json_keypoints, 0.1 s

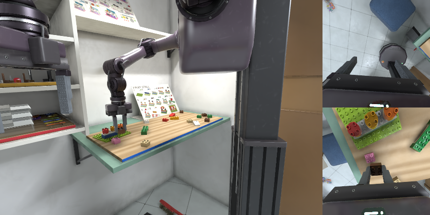R 428 -101 87, 0 0 -100, -72 -69 0, 30. L 347 351 259, 0 0 -100, 0 -100 0, 110. Base. Camera 100 560 308, 19 -97 -17, -98 -19 -4
{"right": {"points": [427.8, -100.6, 206.6, 446.4, -83.4, 86.6, 409.8, -118.2, 86.6]}, "left": {"points": [347.4, 351.7, 379.2, 347.2, 286.4, 259.3, 347.2, 416.4, 259.1]}, "base": [0.0, 0.0, 0.000]}

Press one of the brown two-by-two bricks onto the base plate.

{"right": {"points": [477.4, -122.6, 216.5, 483.9, -115.2, 96.5, 471.0, -130.5, 96.5]}, "left": {"points": [347.9, 351.8, 378.9, 347.6, 286.5, 259.0, 347.6, 416.5, 258.8]}, "base": [-0.1, -0.1, 0.000]}
